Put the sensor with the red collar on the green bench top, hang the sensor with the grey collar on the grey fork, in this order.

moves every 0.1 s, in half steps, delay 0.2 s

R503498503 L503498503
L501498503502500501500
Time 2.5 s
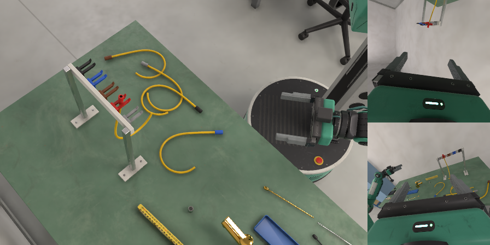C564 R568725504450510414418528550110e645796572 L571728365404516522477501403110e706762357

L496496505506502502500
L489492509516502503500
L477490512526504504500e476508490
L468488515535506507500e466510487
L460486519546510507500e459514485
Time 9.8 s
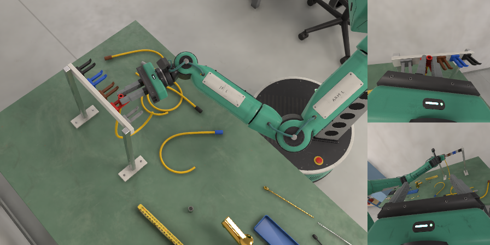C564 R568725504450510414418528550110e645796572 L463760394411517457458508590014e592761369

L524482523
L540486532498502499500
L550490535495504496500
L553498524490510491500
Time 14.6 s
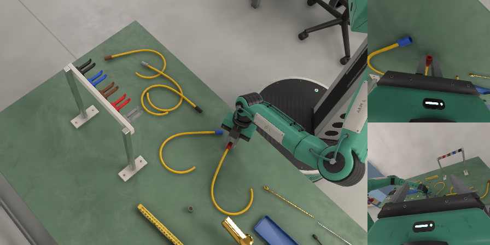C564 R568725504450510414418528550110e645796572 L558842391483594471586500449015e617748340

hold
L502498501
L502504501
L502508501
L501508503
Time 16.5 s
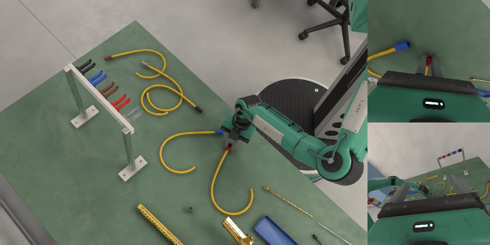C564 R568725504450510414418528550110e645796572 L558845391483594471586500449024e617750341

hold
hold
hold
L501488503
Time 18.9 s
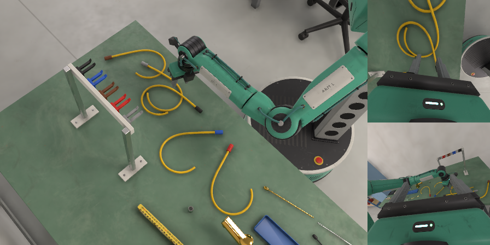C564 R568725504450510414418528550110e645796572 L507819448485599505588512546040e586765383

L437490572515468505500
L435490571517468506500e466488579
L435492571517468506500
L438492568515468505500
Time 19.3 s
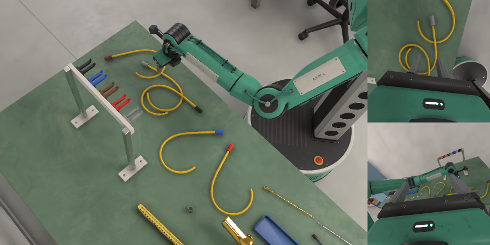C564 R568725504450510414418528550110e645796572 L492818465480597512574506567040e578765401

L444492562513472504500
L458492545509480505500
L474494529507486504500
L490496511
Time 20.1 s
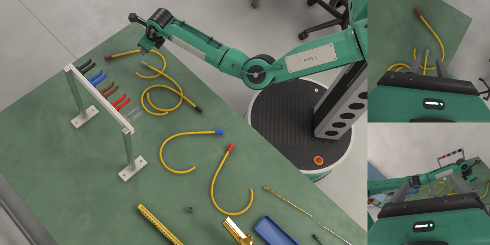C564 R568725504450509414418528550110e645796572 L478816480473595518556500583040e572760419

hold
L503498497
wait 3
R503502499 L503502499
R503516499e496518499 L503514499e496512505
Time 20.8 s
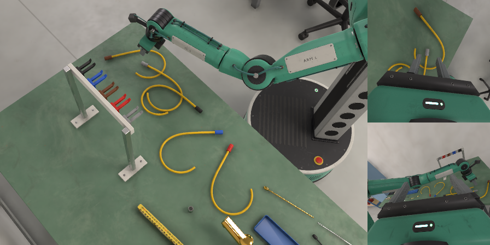C564 R568725504450510414418528550110e645796572 L478816480473595518556500583040e573760419

R503532499e496534501 L503530499e496530505
R502544501e502542501 L501544498e498540506
R502548501e506542500 L500546500e499538508
R503544499e504542499 L502544501e498538508
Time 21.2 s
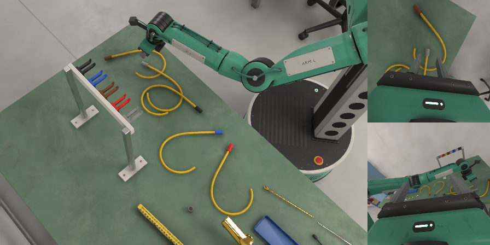C564 R568733504450510414418528550110e646803572 L478825479473595518556500583040e573766419

R503538499e498540499 L504538499e498538506
R503534499e494538500 L503532499e499536504
R503522499e483534501 L503522499e496532501
hold
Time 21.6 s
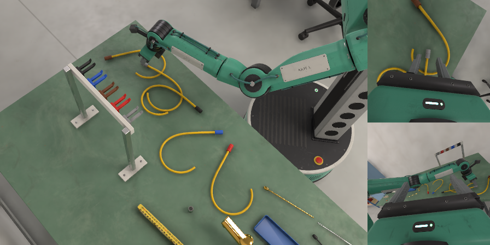C564 R568742504450509414418528550110e647812572 L478833479473595518556500583040e573775419

hold
hold
hold
hold
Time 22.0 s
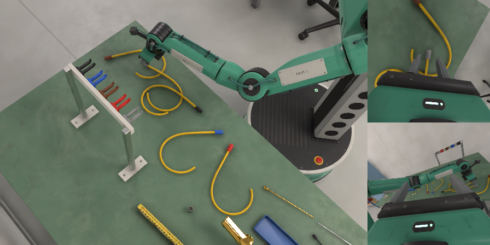C564 R568742504450509414418528550110e645814572 L478833479473595518556500583040e572777419

L499506502500498500491
L496514505498496499488
L494526506498496499500
L491534508498496499500
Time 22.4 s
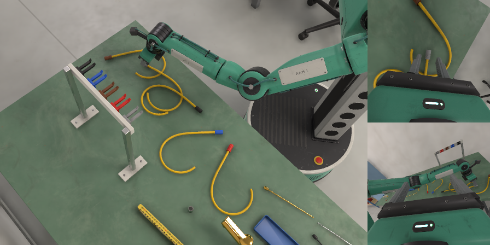C564 R568742504450510414418528550110e645814572 L478835480473595517555500584029e572777421

L493534508
L494526506
L497516503500500500500
L500508500
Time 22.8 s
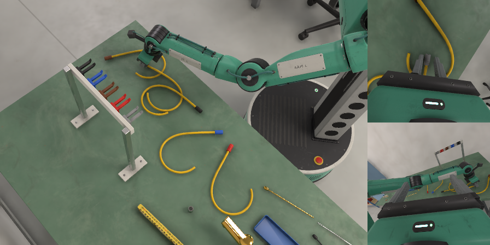C564 R568742504450509414418528550110e645814572 L475843482474595516553500585028e571775428

L501504498
hold
hold
L503498499500500500471
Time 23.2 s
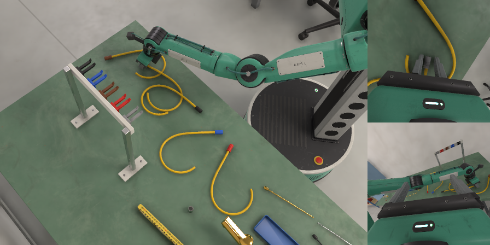C564 R568742504450509414418528550110e645814572 L475844482474595516553500585028e571774430

hold
hold
hold
hold
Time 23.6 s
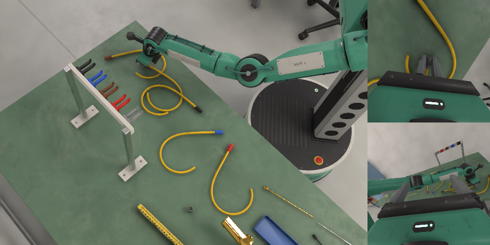C564 R568742504450509414418528550110e645814572 L475844482474595516553500585015e571774430

hold
L504490499
L504480499502498501500
L506464496503494505500
L510448495505490512500
L517436493506484519500
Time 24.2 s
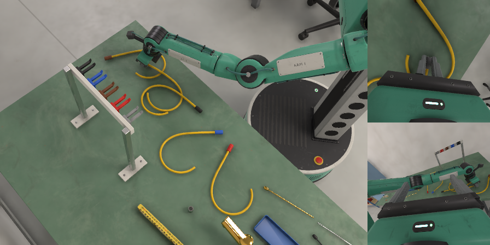C564 R568742504450509414418528550110e645814572 L475842482473595516552500585015e572776426

L522430490510478522500
L525426487511476525500
L525426487510476526500
L525428489510474526500
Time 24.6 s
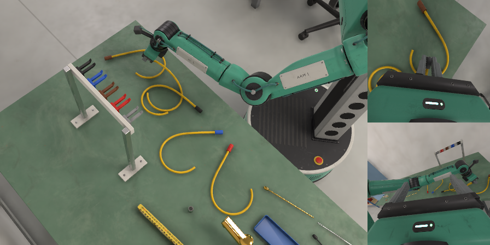C564 R568742504450509414418528550110e645814572 L479828480457589517540502592015e578783411

L525428489510474526500e521516467
L526426485508476528500
L530428478504478527500
L534434467498478527500
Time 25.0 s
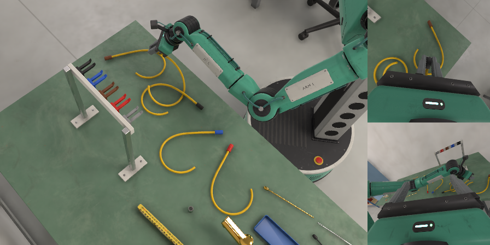C564 R568742504450509414418528550110e645814572 L485810477435575513520501598015e583788403

L540436456491478529500
L544438449486480529500
L546438448486480529500
L547440446484480529500e515504467
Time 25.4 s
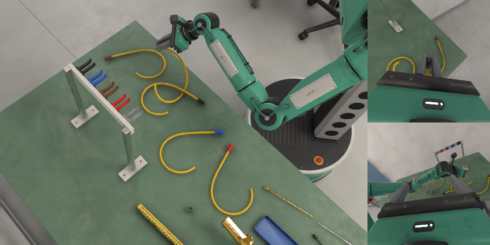C564 R568742504450509414418528550110e645814572 L494796468419559498503508600015e589791396

L547438446484480529500e512500468
L549438446484480529500e511498472
L548438448484480529500e511498474
L548440450484478529500e509498480
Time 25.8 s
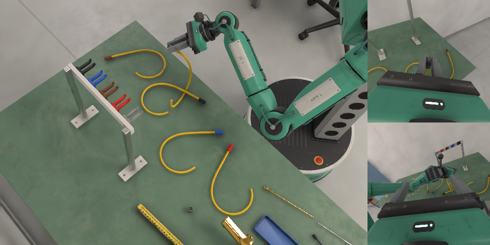C564 R568742504450510414418528550110e645814572 L503784458411541483488516598015e592792388

L546444454484478529500e506496483
L543450466483478528500
L538458473481476525500
L537460478482476524500e508516520
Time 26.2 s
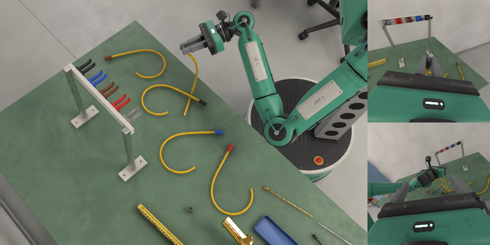C564 R568742504450509414418528550110e645814572 L513771448408518465469521593015e594791384

L537462483482476524500e524534531
L539464483481476525500e531540535
L540462481483476526500e531538533
L540464481483476526500e533536534
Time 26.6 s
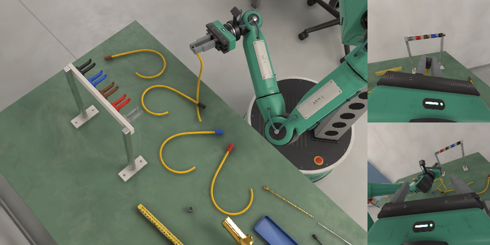C564 R568742504450510414418528550110e645814572 L521763443414496449449525582015e598797389

L539464483483476526500e534532532
L539464483484476524500e529526528
L538466485484478522500e522520522
L528476490488484517500e517514514
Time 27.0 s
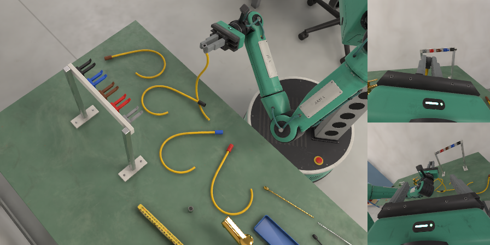C564 R568742504450509414418528550110e645814572 L530754439430471435429522567015e606804396

L516484495492490510500e511510512
L510492495e511510510
L505496497497498501500e511510510
Le508506509
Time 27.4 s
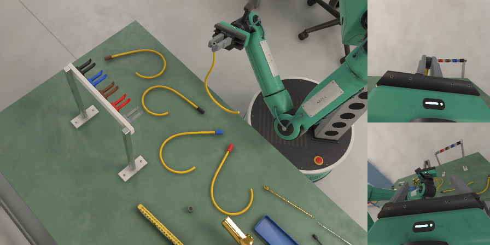C564 R568742504450510414418528550110e645814572 L534751437438461432422520559015e609807398

hold
hold
hold
hold
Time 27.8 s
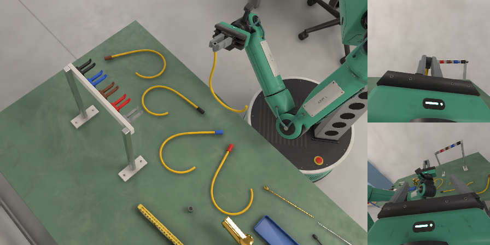C564 R568742504450509414418528550110e645814572 L534750437439460432421520559015e610808399

hold
hold
hold
hold
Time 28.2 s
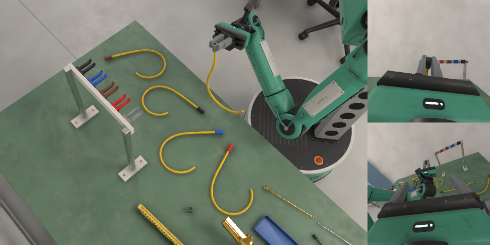C564 R568742504450510414418528550110e645814572 L534750437439460432421520559015e610808399

hold
hold
hold
hold
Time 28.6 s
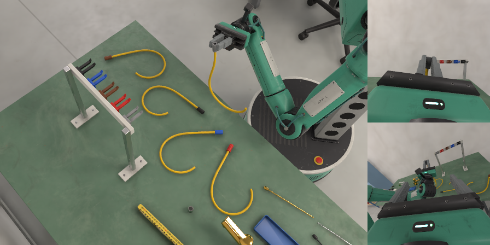C564 R568742504450510414418528550110e645814572 L534750437439460432421520559015e610808399

hold
hold
hold
hold
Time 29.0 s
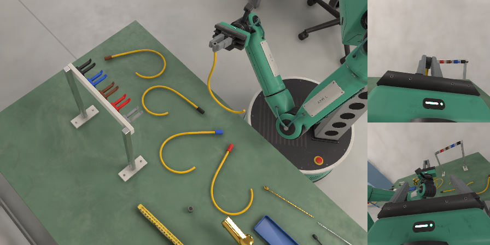C564 R568742504450510414418528550110e645814572 L534750437439460432421520559015e610808399

hold
hold
hold
hold
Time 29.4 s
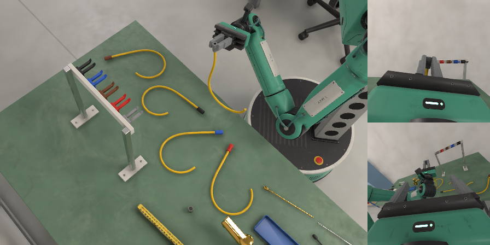C564 R568742504450510414418528550110e645814572 L534750437439460432421520559015e610808399

hold
hold
hold
hold
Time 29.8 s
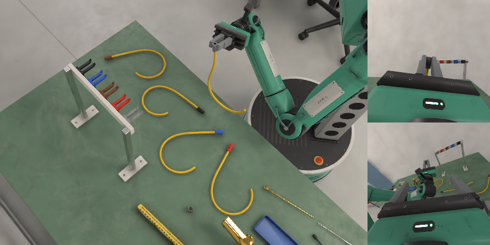C564 R568742504450510414418528550110e645814572 L534750437439460432421520559015e610808399

hold
hold
hold
hold
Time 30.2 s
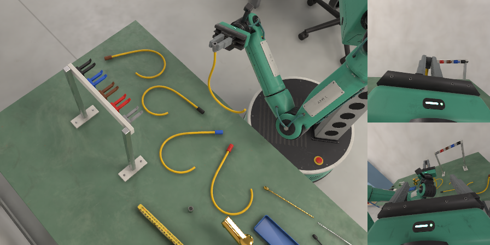C564 R568742504450510414418528550110e645814572 L534750437439460432421520559015e610808399

hold
hold
hold
hold
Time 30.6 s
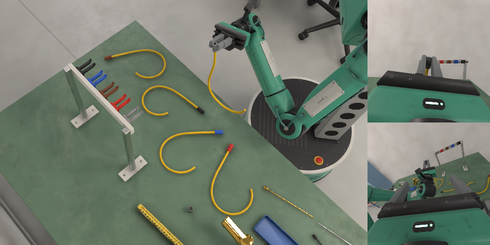C564 R568742504450510414418528550110e645814572 L534750437439460432421520559015e610808399

hold
hold
hold
hold
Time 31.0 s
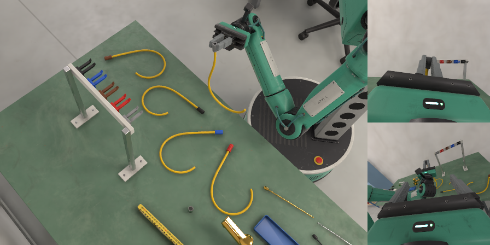C564 R568742504450510414418528550110e645814572 L534750437439460432421520559015e610808399

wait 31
L496498492502500501500
L487500483504502501500
L471502472506504500500
L457504459508506501500
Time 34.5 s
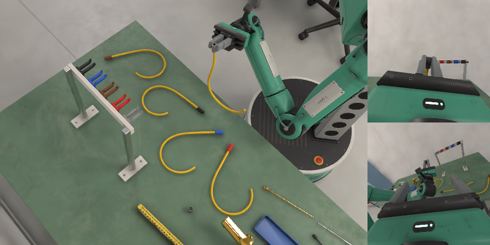C564 R568742504450509414418528550110e645814572 L532751436439461431422519559015e610808398

L444506446511508499500
L434508439513510500500e487482462
L430506437513510500500e485480463
L431506435513510500500e487480468
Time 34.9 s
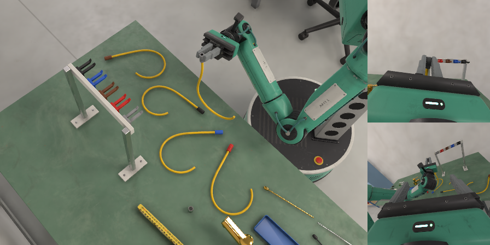C564 R568742504450510414418528550110e645814572 L520752424435467432425514565015e608805392

L431508435515510499500e488480471
L431508435515510499500e488480473
L430506437513510500500e485480474
L432506438513510500500e485478476
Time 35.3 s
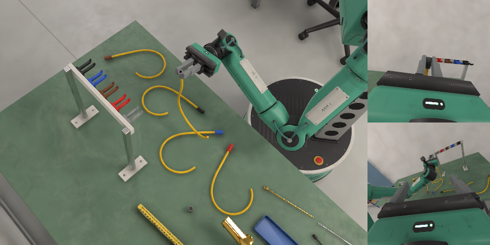C564 R568742504450510414418528550110e645814572 L504754410430474433430507571015e606801385

L434506439513510500500e483478480
L438504444511508499500e482480484
L450502454507506498500e483482488
L462500467504504499500e486484491
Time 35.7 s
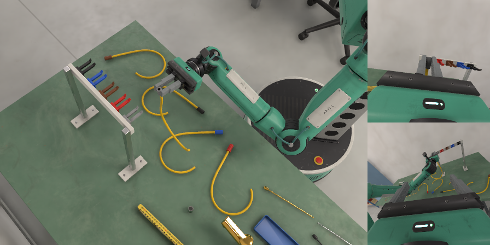C564 R568742504450510414418528550110e645814572 L488756396426480436434500575015e602796381

L477498480
L489498488
L497498495
L501496498
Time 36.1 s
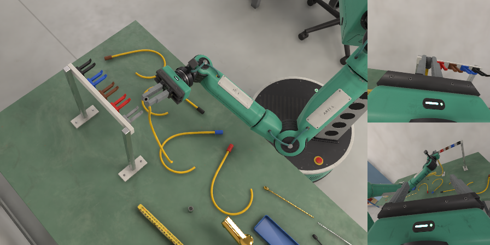C564 R568742504450510414418528550110e645814572 L482757391425482437436498577015e600794379

L502496501
hold
hold
hold
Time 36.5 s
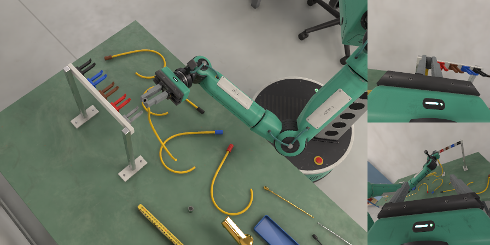C564 R568742504450510414418528550110e645814572 L482757390425482437436499577015e600794379

hold
L503496503
hold
hold
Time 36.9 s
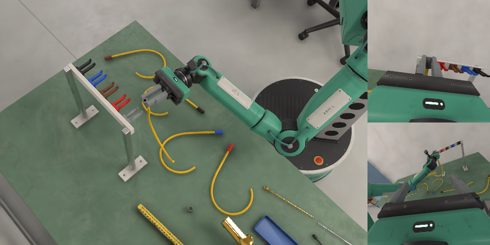C564 R568742504450510414418528550110e645814572 L482757391425482437436499577015e600794379

hold
hold
L496498499
L489498494501500498500
L483496486
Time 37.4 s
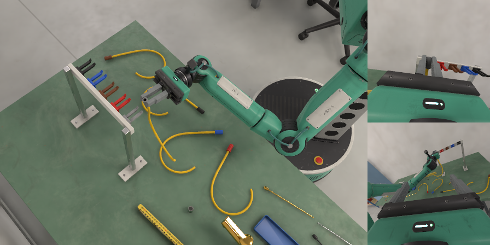C564 R568742504450510414418528550110e645814572 L481757391425482437436499577015e600793379

L477496480501502498500
L474498477
L476500476
L481502479
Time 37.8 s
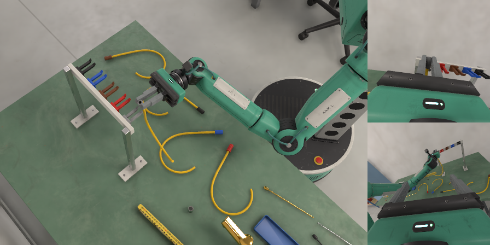C564 R568742504450510414418528550110e645814572 L477756387424483437436499577015e598791379

L486506485
L490508491
L495506496
hold
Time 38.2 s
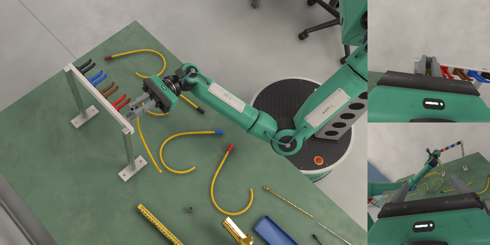C564 R568742504450510414418528550110e645814572 L472758383424483437436499577015e596790379

L502498501
hold
hold
hold
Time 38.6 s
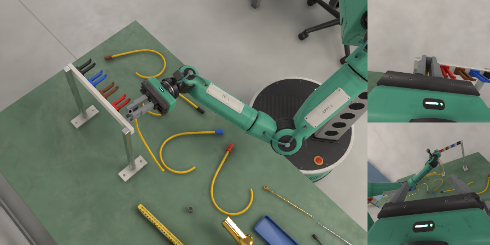C564 R568742504450510414418528550110e645814572 L471759382424483437436499577015e596790379

hold
hold
hold
L504498501500500500514
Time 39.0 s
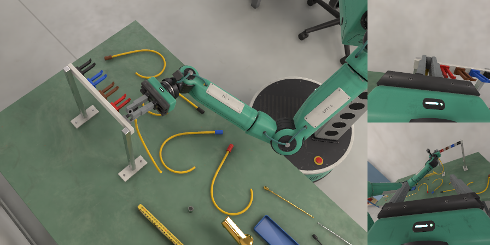C564 R568742504450510414418528550110e645814572 L471759382424483437436499577015e596790379

hold
hold
L502496501
L502496501500500500505
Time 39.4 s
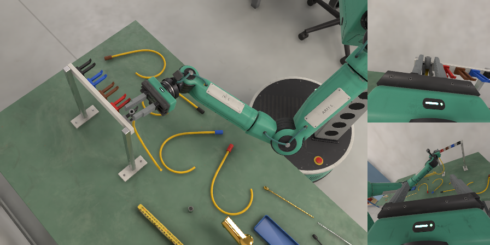C564 R568742504450510414418528550110e645814572 L471759382424483437436499577029e596790379

hold
hold
hold
L505498504
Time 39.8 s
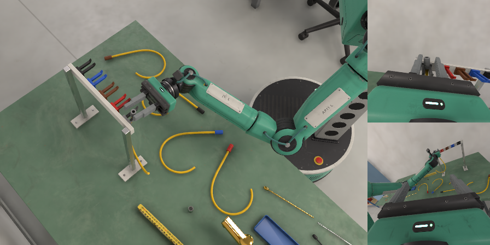C564 R568742504450510414418528550110e645814572 L471759382424483437436499577034e596790379

L512496508
L524494518499500502508
L535490528
L546484538500500500507e512510502
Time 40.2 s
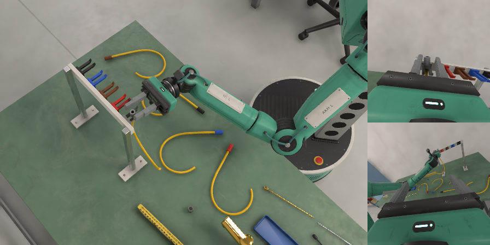C564 R568742504450510414418528550110e645814572 L473758383424483437436499577035e597791379

L557478546e512512502
L562472549500498500508e512514508
L565468553e510516514
L557470546500500500503e508514513
